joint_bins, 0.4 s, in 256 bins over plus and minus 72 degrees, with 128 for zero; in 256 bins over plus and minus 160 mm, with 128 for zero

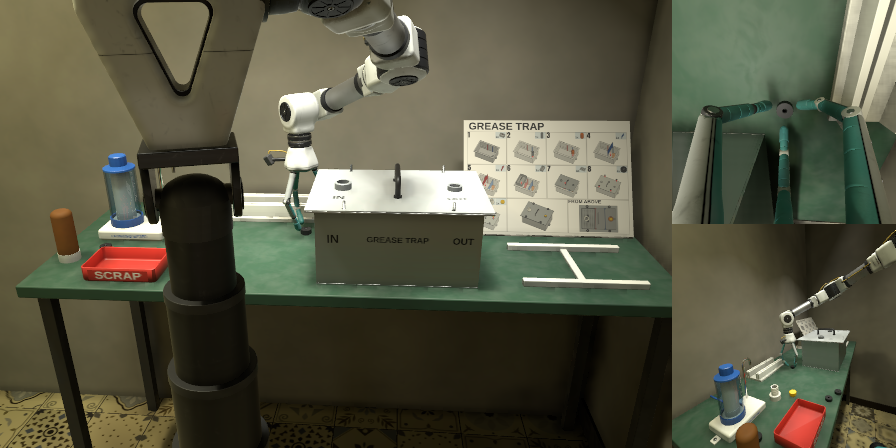R joints 62 37 -88 59 -102 70 -107, 570 -251 32, -7 -2 -100, 67 -74 -3, 43, tips 0 -28 199, 25 14 199, -24 14 200. Torso joints 479. Base. Camera -801 -38 610, 90 -19 -39, -22 -98 -1

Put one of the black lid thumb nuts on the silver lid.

126 126 128 125 128 126 127 63 128 128 128 128 128 128 128 128 128 128 128 128 128
